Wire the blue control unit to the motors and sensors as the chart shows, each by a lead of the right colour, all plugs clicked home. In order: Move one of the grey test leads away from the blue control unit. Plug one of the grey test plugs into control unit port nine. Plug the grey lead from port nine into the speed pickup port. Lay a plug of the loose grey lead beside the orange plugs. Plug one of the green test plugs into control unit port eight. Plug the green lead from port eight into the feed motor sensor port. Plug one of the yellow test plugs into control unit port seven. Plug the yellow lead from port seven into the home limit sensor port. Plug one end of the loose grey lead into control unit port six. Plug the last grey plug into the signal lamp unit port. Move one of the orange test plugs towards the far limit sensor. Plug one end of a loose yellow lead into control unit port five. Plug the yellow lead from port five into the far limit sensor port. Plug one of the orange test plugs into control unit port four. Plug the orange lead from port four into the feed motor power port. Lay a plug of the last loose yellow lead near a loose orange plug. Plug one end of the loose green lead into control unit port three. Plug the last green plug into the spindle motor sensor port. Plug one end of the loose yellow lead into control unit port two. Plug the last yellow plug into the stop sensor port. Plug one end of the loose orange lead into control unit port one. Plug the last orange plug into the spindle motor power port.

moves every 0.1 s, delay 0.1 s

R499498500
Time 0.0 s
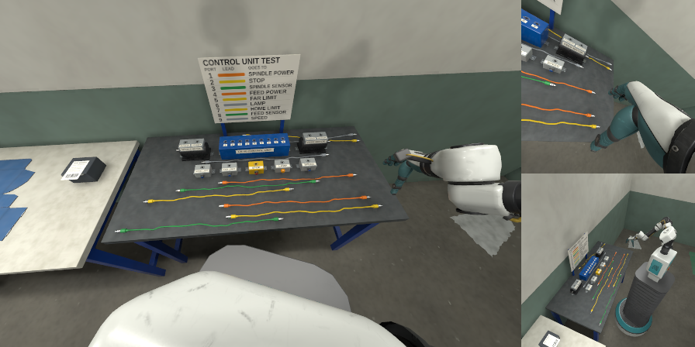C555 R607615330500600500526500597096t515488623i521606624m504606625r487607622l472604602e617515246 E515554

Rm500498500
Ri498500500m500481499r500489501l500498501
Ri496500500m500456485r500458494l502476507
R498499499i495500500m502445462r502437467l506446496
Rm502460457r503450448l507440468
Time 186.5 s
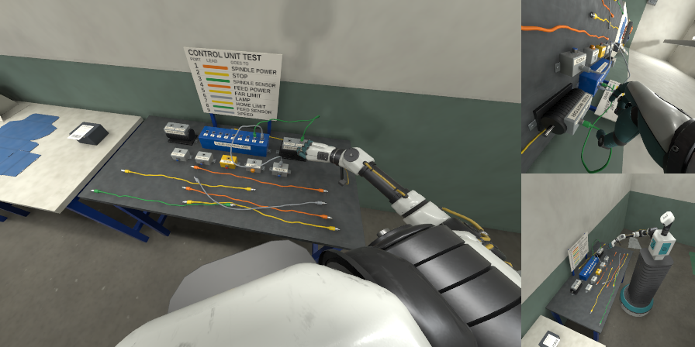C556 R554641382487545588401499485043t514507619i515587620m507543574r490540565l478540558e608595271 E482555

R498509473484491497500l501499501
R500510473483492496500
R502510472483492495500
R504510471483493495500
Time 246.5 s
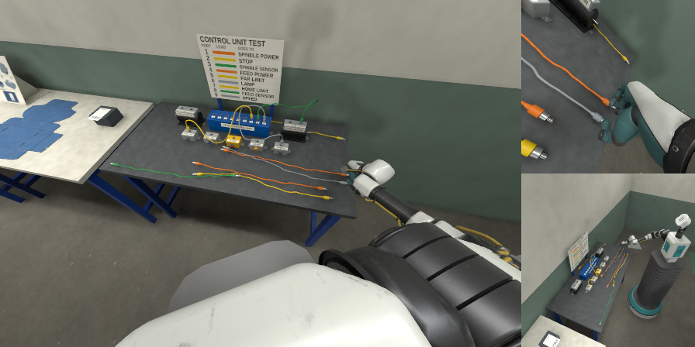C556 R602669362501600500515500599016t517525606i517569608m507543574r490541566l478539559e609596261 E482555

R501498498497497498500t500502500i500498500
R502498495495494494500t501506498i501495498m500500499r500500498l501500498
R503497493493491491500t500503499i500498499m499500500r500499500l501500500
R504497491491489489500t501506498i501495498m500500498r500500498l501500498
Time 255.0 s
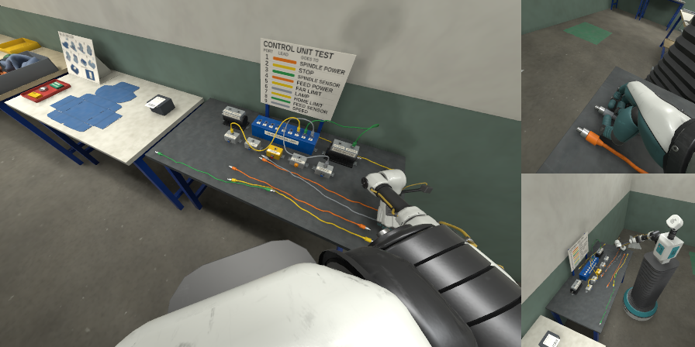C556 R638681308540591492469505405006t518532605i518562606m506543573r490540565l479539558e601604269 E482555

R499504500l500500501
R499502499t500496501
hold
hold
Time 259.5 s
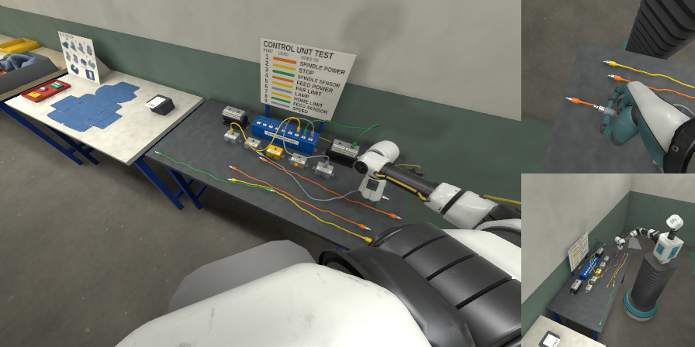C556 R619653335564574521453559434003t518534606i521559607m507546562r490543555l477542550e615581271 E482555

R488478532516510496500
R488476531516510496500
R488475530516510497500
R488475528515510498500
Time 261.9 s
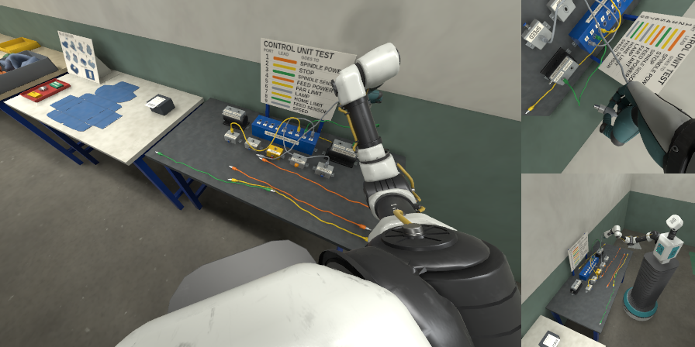C556 R597584385584551520455544577002t518535605i518559607m507545562r490543556l478542551e583599302 E482555

R492466503515510506500t502523486i505478486
R492466502515510507500
R493466501515509507500
R494467500515509507500
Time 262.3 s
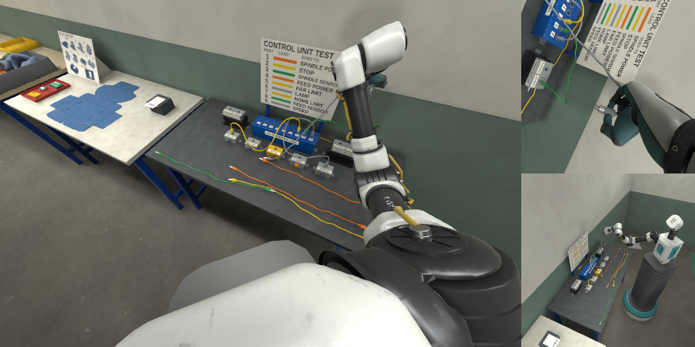C556 R594569387581555520465519592002t517535605i518559608m507545562r490544556l478542551e576596309 E482555

R494465498516509508500t504523485i505477484
R496461496517509508500
R498457494518510508500
R497462492516509510500
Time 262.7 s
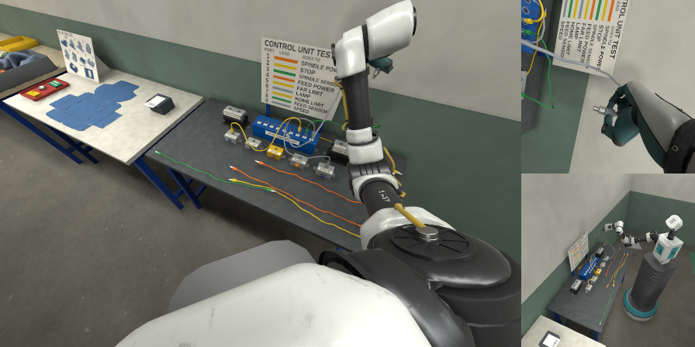C556 R592557386579558522474499597002t516535606i519558608m507545562r489544557l478542551e573594312 E482555

R495468494516509510500
R494469495516509510500t505521488i504480487r500500499l500500499
R493469495515508509500t504517491i503484490m500500499r500501498l500501499
R494469493514507509500t503512494i502488493l500501499
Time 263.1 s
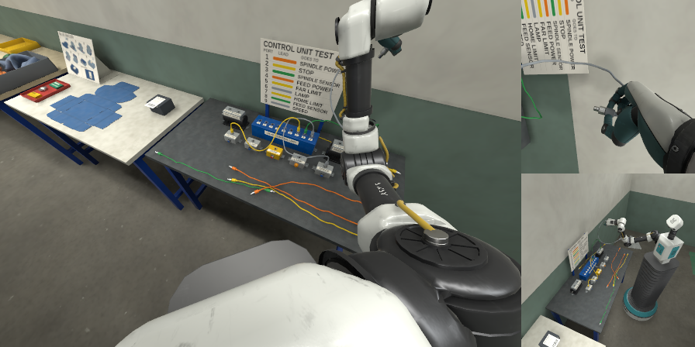C556 R590544385573563526489473596002t516535606i519558608m507545562r490544556l478542551e567590318 E482555

R495469491514507509500r500500499
R497468488515508509500r500499500
R497469487515507509500
R497470487515506509500
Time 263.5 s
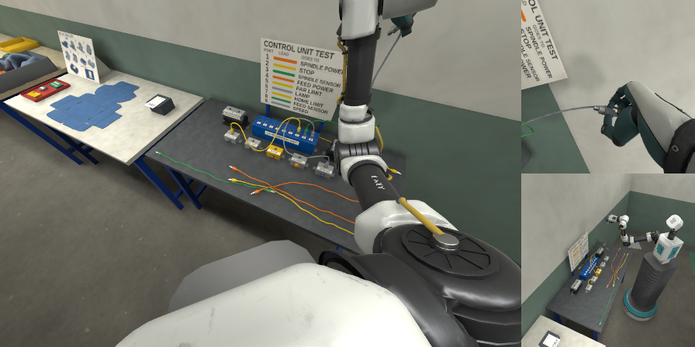C556 R588531381566567534505451587003t516534606i518559608m507545561r490543555l477543550e561583324 E482555

R497469487515507510500t503515493i503485492m500500501l501499501
R497470486514507510500t503517491i503483489
R496471486514506510500t503519489i504481487
R497471484515506510500t504521487i504479485
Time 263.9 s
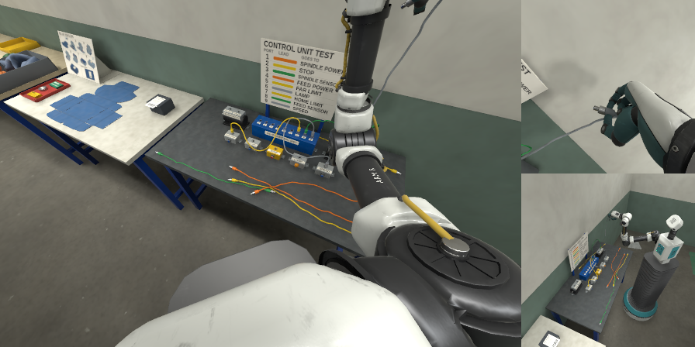C556 R587520377561568541519437575003t516535606i519559608m507545562r490543555l478542550e558579326 E482555

R498472482515506510500t505523486i504477484
R499472481515506510500t505524485i505477483
R499473482514505510500
R499476484513505508500
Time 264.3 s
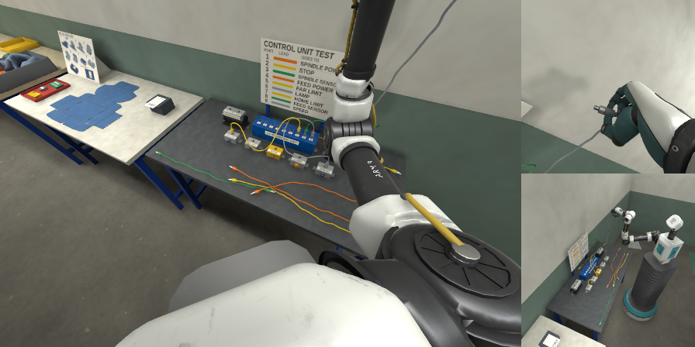C556 R586508370554566552537426556002t516535605i518558608m507545562r490543555l478542550e552571330 E482555

R498480487510504506500
R498488492505502504500
hold
hold
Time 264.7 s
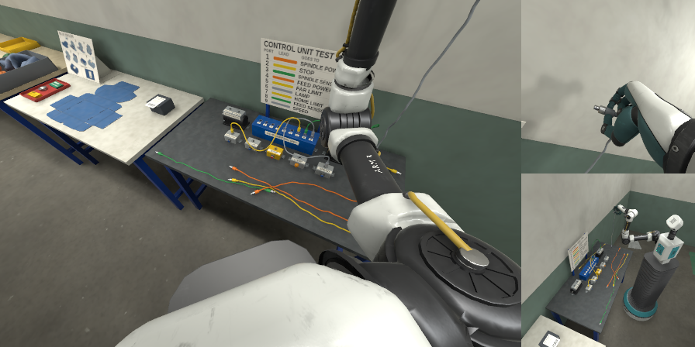C556 R586503367551565556544424548002t516535605i518558608m507545562r490543555l478542550e550567331 E482555

R499499499500500499500
R499498498
hold
B498500497
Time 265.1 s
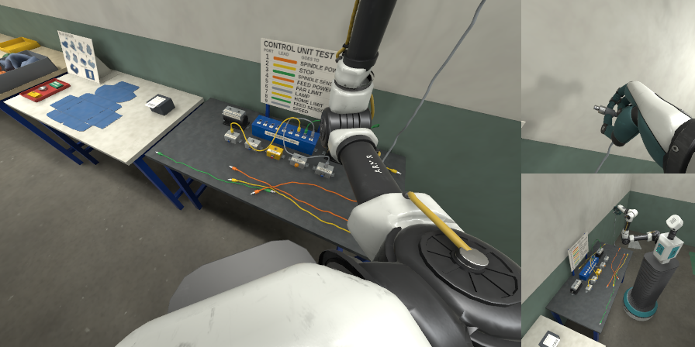C556 R586503367552565556544424548002t516535605i518558608m507545562r490543555l478542550e550567331 E482555

B492502485
B482505468
B473507452
B467508442
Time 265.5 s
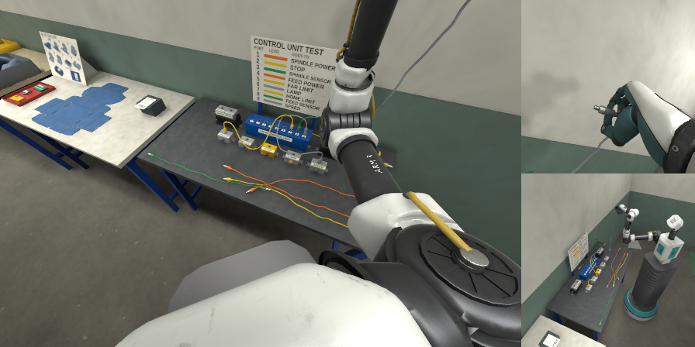C556 R586504366552565556543424548002t516535605i518558608m507545562r490543555l478542550e549567331 E482555

B466509440
B470508446
R495500505 B477506459
B488503478
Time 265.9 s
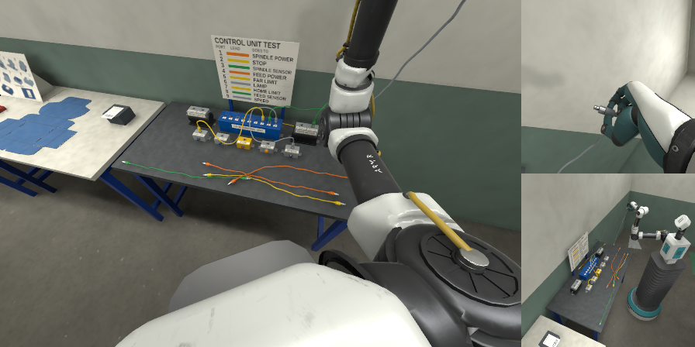C555 R586502367551564557544423547002t516535605i518558608m507545562r490543555l478542550e549567334 E481555

hold
hold
hold
hold
